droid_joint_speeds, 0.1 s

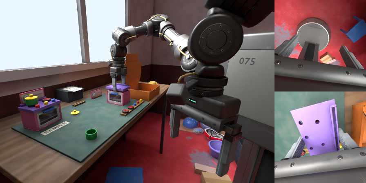R joints 20 122 -36 111 -67 23 -26, 258 -647 911, 0 0 -100, -81 -59 0, 83. L joints 131 -8 -102 122 -53 26 -136, 315 -39 931, 0 0 -100, 0 -100 0, 110. Torso joints 597. Camera 537 125 1122, -44 -85 -28, -89 46 2

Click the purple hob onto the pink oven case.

[0.02, -0.08, -0.11, 0.00, 0.06, -0.10, 0.00, 0.33, 0.00, -0.01, 0.00, -0.02, 0.00, 0.01, -0.01, 0.00, 0.000]
